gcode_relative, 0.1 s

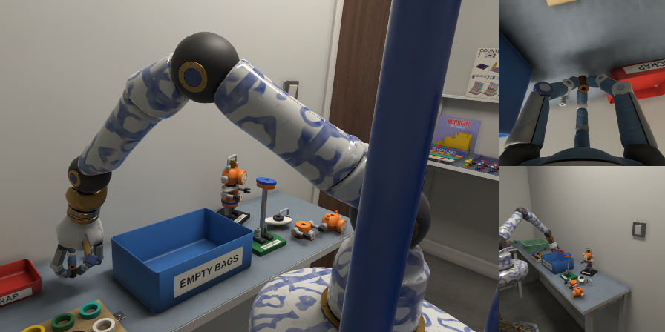R 500 417 846, 31 16 -94, 34 90 26, 13, tips 0 -13 146, 14 8 146, -12 7 146. Base. Camera -282 422 1305, 85 -45 -28, -46 -89 6

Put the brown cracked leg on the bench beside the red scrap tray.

G91 G1 X0.1 Y0.1 Z-5.6 A0.0 B0.0 C0.0 S0.2
M100 (middle) -0.4 0.5 1.2
